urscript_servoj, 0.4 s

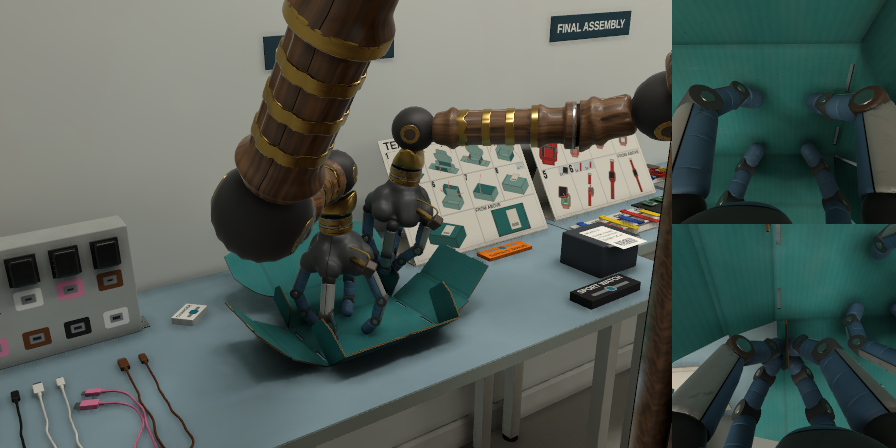R joints 40 40 -86 83 37 -76 -3, 698 -110 75, 17 10 -98, 68 71 19, 4, tips 0 -11 178, 11 2 179, 0 12 179, -12 -1 177. L joints 25 31 -73 75 30 -85 -2, 632 43 21, 0 0 -100, -71 71 0, 81, tips 0 50 179, 51 5 179, 1 -51 179, -49 -2 179. Torso joints 572. Base. Camera -293 558 590, 82 -46 -34, -50 -87 -4
servoj([0.7032, 0.6896, -1.5017, 1.4523, 0.6468, -1.3288, -0.0558]) # right
rq_move(250) # right
set_thumb([0.000, -0.011, 0.178]) # right
set_index([0.011, 0.002, 0.179]) # right
set_middle([0.000, 0.012, 0.179]) # right
set_ring([-0.012, -0.001, 0.177]) # right
servoj([0.4401, 0.5446, -1.2799, 1.3100, 0.5223, -1.4907, -0.0342]) # left
rq_move(149) # left
set_thumb([0.000, 0.050, 0.179]) # left
set_index([0.051, 0.005, 0.179]) # left
set_middle([0.001, -0.051, 0.179]) # left
set_ring([-0.049, -0.002, 0.179]) # left
set_torso([0.572])
set_base([0.000, 0.000, 0.0000])

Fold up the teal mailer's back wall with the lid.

servoj([1.0133, 0.5779, -1.7969, 1.6676, 0.2855, -1.1133, 0.0892]) # right
rq_move(255) # right
set_thumb([0.000, -0.001, 0.172]) # right
set_index([-0.006, -0.002, 0.169]) # right
set_middle([0.001, -0.005, 0.168]) # right
set_ring([-0.002, 0.002, 0.171]) # right
servoj([0.4255, 0.5484, -1.2830, 1.2868, 0.5086, -1.4830, -0.0228]) # left
rq_move(147) # left
set_index([0.050, -0.001, 0.180]) # left
set_middle([-0.002, -0.052, 0.180]) # left
set_ring([-0.052, 0.001, 0.180]) # left
set_torso([0.570])
set_base([0.000, 0.000, -0.0004])
